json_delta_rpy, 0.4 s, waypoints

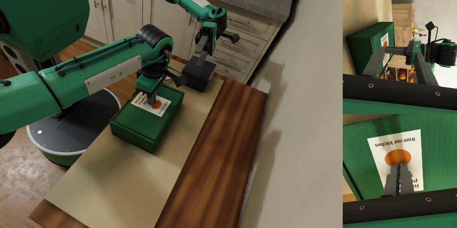R 577 -89 98, 1 0 -100, 1 -100 0, 3. L 654 101 183, 4 -98 -20, -21 -21 96, 51. Base. Camera 759 -458 578, -17 58 -80, 89 43 13

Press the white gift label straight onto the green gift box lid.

{"right": {"position": {"x": 6.3, "y": 0.8, "z": 4.0}, "rotation": {"roll": 0.3, "pitch": 0.6, "yaw": -0.5}, "grip": 0.06}, "left": {"position": {"x": 2.7, "y": -0.9, "z": 0.0}, "rotation": {"roll": 0.0, "pitch": 0.1, "yaw": 0.1}}}
